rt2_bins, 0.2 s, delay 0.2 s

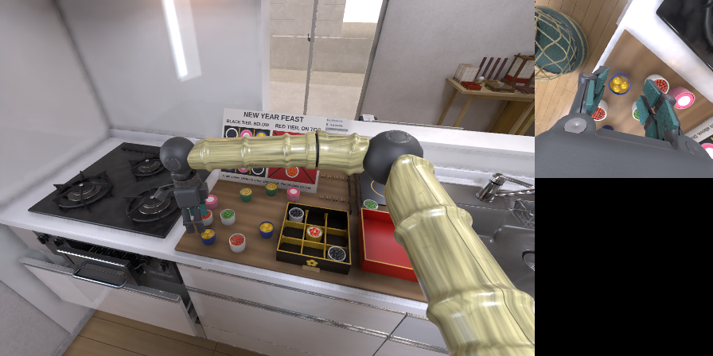R 597 284 113, 1 0 -100, 97 22 1, 58. Base. Camera 136 11 655, 78 10 -61, 13 -99 0

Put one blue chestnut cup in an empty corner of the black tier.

0 126 123 127 128 128 99 122 128 128 128
